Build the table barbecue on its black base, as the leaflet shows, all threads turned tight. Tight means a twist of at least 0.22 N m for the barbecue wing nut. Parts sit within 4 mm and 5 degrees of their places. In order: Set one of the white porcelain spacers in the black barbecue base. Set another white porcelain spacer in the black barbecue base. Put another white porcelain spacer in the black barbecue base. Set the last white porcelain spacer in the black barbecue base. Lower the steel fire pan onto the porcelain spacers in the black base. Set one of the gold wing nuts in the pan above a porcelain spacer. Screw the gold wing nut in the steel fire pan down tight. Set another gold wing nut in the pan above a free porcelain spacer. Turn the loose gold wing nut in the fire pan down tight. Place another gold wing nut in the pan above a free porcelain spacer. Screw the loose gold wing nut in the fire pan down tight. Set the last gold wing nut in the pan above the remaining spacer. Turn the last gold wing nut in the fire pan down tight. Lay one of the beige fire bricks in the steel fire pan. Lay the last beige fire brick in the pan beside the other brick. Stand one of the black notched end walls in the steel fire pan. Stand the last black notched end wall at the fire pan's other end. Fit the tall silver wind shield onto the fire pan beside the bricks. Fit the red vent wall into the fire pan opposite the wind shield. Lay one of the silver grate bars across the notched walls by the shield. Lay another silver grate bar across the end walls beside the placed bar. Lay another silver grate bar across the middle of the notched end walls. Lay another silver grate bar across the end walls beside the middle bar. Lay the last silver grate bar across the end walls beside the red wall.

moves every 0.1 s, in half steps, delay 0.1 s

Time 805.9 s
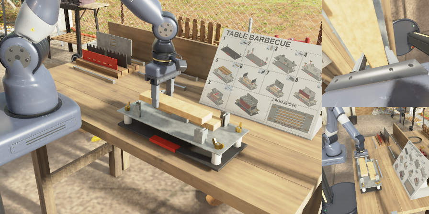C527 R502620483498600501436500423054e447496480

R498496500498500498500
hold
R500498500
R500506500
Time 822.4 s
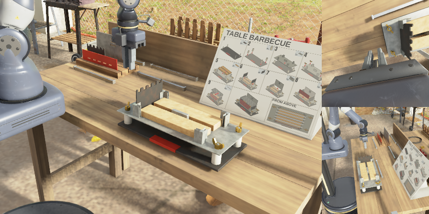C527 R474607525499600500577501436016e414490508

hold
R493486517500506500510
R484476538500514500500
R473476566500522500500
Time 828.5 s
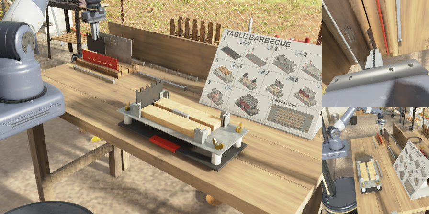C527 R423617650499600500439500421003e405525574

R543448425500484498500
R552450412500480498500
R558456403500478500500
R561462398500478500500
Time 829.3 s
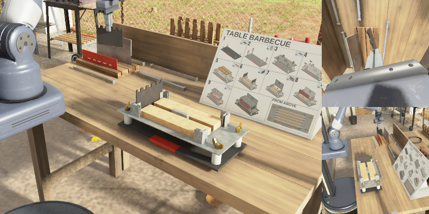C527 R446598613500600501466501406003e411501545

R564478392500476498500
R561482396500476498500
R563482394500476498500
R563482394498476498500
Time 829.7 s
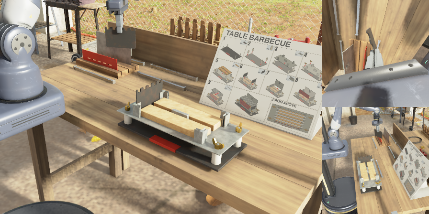C527 R461594590501600503484503401003e412495530

R563484394498476498500
R563488396500476498500
R563490394500476498500
R563490394498476498500
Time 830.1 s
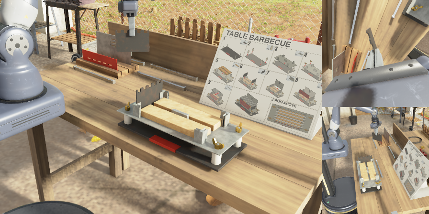C527 R475591567501600504503504400003e413492520

R563490394498476498500
R565492395501476496500
R566494393501476496500
R563496394498476498500
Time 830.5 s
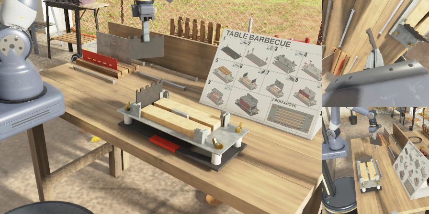C527 R487589547502600505519504402003e417492513

R565496395498474498500
R565498395498474498500
R565500395499476496500
R563502394499476496500
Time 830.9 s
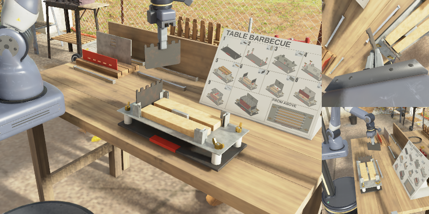C527 R504589521503600506540504408003e425494506

R563504394498476498500
R563506396500476498500
R563508398501476496500
R563512394499476496500
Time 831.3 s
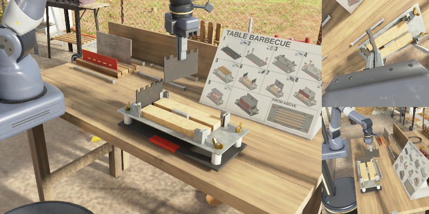C527 R518590498504600507556504417003e436500498

R563514398498476498500
R560520402498476498500
R554524411499480496500
R543528427499484496500
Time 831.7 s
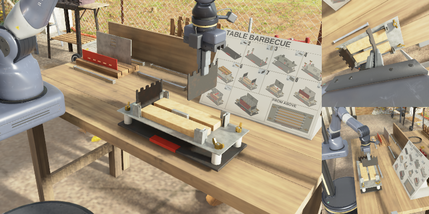C527 R532594475504600508570503429003e449512488

R531532447498488498500
R518534471500492498500
R509530487
R502516498
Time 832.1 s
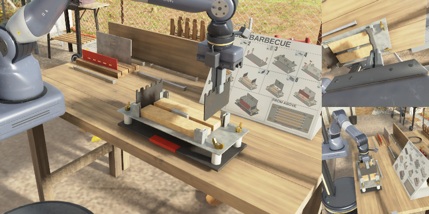C527 R540601463505600508577501436003e457522481

hold
hold
hold
hold
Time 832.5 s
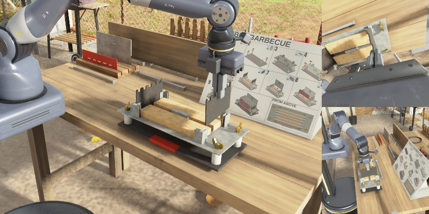C527 R540604462506599508577501436003e458523480

hold
R498498502
R495498505
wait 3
R498506500498498500500
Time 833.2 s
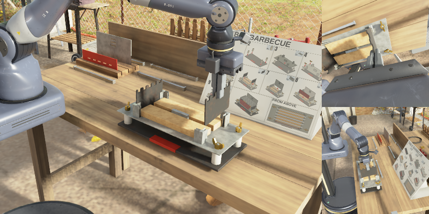C527 R540604463505599508577501436003e458522481

R496514499
R496518499
R496516499
R496512497
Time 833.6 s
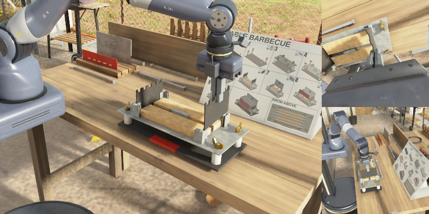C527 R539607463505600508578501437003e458523481

R494506497
R496504499495498503500
R500506502493498505500
R503514505490500508500
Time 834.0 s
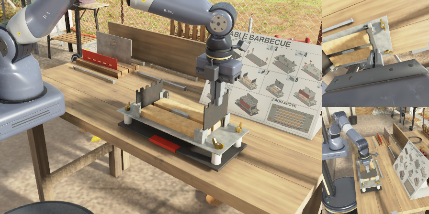C527 R539609462504600506578501438003e459524481

R505522507490500508500
R503524505493500505500
R500524502
R498520500
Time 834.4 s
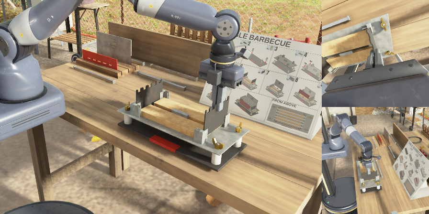C527 R540615463499600500578501437003e462528483

R498514500
R498506502
hold
hold
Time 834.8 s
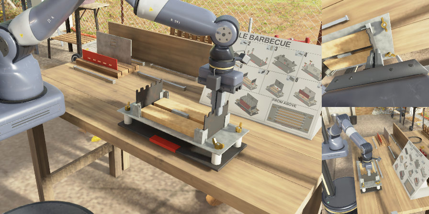C527 R540618463499600500578501437003e463529482

hold
R500500500500500500513
hold
hold
hold
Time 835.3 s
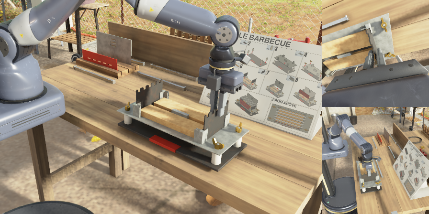C527 R540618463499600500578501437016e463529482

hold
hold
hold
R498472502
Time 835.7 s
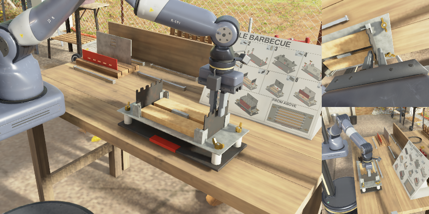C527 R540618463499600500578501437016e463529482

R497448504
R492444511500498500500
R486454522500494500510
R474464550500488500500
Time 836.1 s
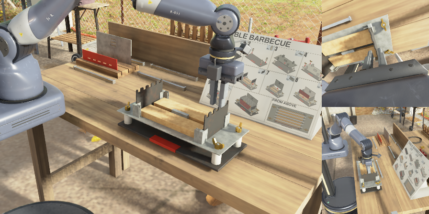C527 R540610464499600500578501438016e461526483

R460472578500482500500
R450476598500476500500
R442480609500474500500
R441484613500472500500
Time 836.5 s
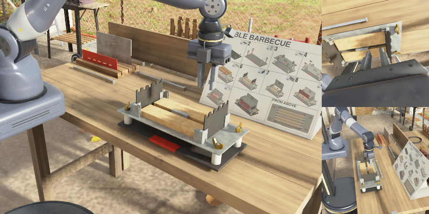C527 R532603480500600500586500449026e453514491

R441486613500472500500
R442490611502474502500
R442490611502472502500
R443492613500472500500
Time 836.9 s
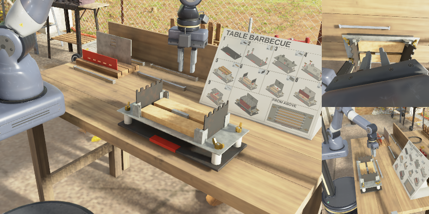C527 R519600504500600500595500467026e442504502

R443492613500474500500
R442494611502474500500
R442496609502472500500
R443496613502472502500
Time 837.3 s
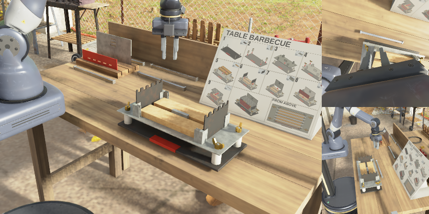C527 R506599529500600500599500488026e433499512

R443496613500472502500
R442496611500472500500
R442496609502474500500
R444498611502474500500
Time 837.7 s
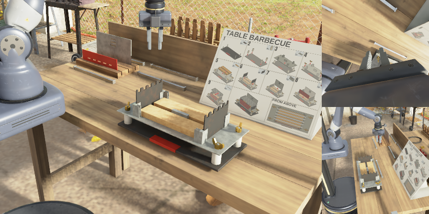C527 R495598551499600499600501507026e427498521

R444500611502472500500
R443500613502472500500
R443500613500472500500
R444502611500474500500
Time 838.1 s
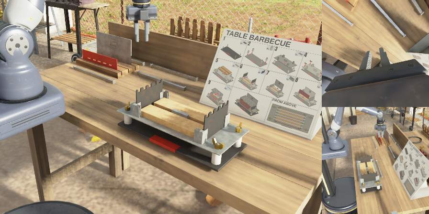C527 R480598579500600499595501530026e423499531

R444502609502474502500
R444504609502472502500
R444504611502472500500
R442506611502472500500
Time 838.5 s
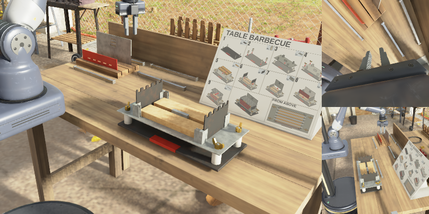C527 R467599604499600499587501550026e421504543

R442506611502472500500
R444510609502474500500
R446512608502474500500
R450516598500476500500
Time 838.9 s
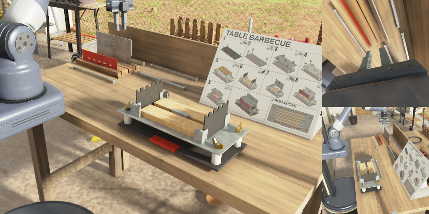C527 R456600626499600499576501565026e418513558

R455520583500480500500
R471524553502486500500
R486524528502492500500
R496514509
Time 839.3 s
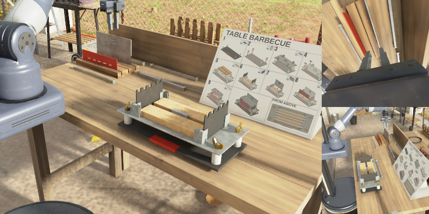C527 R445606647500600498563502577026e415525571

hold
hold
hold
R501498496
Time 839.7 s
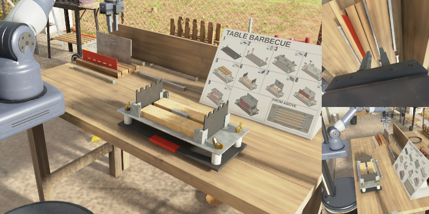C527 R444608649499600499562501578026e415527572

R501502496502500500490
R505516497
R511534496
R509546496
R503548496
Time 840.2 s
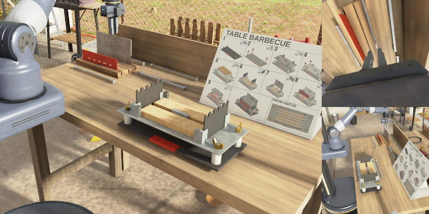C527 R445612648499600499562501578016e416528573

R500542498
R500534498
R500518498
R500504498
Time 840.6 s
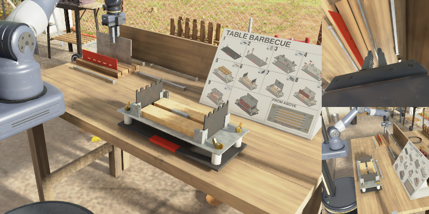C527 R446622648499600499562501578016e417532575

hold
R498498498502500500484
hold
R501498496
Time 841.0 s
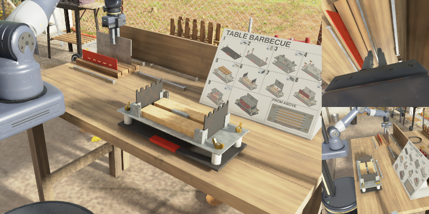C527 R446623648499600500562501578014e417532575

hold
hold
hold
R501476496
R501454496
